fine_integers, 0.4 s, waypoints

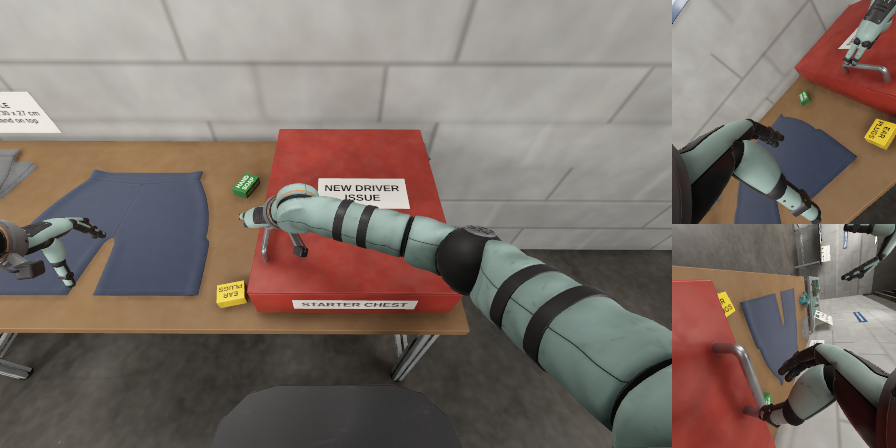R 507 167 1004, 57 1 -82, 0 100 1, 44, tips 13 11 105, 18 67 106, 3 68 105. L 350 442 1104, 0 0 -100, -100 -1 0, 81, tips 13 10 103, 18 -89 104, 3 -89 105. Base. Head 0 52. Camera 69 3 1556, 62 0 -79, 0 -100 0
50716,16657,100388,45,25310,175,4383,1267,1101,10478,1771,6731,10559,343,6758,10492,35007,44227,110358,22280,-22127,36,8060,1270,1028,10333,1782,-8899,10427,341,-8948,10526,0,0,0,-8,9022

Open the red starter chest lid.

50682,16752,100088,-11,25318,-1,4379,1236,1064,10437,1764,6718,10562,350,6732,10487,35005,44225,110359,22284,-22130,29,8060,1268,1027,10333,1785,-8899,10428,341,-8948,10526,5,14,-2,6,9017
